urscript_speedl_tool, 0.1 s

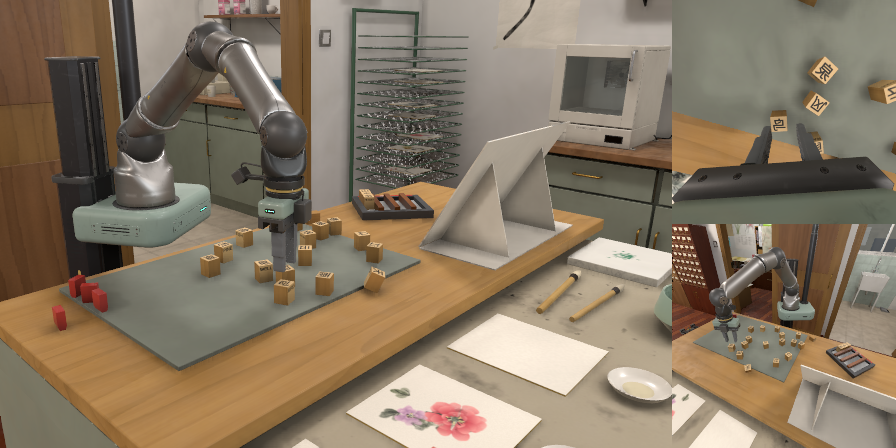R -87 384 988, -1 100 1, 34 -1 94, 35. Base. Camera 468, 0 30 95, 100 -1 0

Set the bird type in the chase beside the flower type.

speedl(in_tool([-0.004, -0.025, 0.021, -0.01, -0.03, 0.06]), a=5)
rq_move(174)
set_base([0.000, 0.000, 0.00])
